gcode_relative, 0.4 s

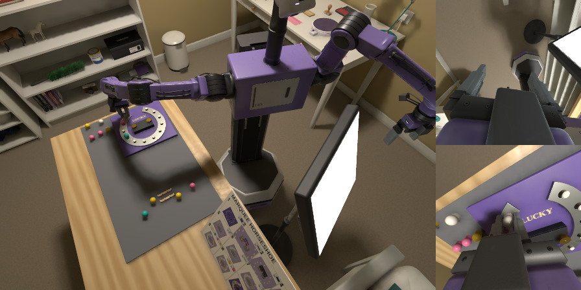R -151 -715 57, 0 0 -100, -5 100 0, 24. L 439 390 306, 0 0 -100, 0 -100 0, 94. Base. Camera 834 -356 1060, -56 8 -83, 19 98 -3

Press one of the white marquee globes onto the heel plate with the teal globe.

T1 G91 G1 X-0.4 Y0.2 Z-11.1 A0.0 B0.0 C0.0 S1.2
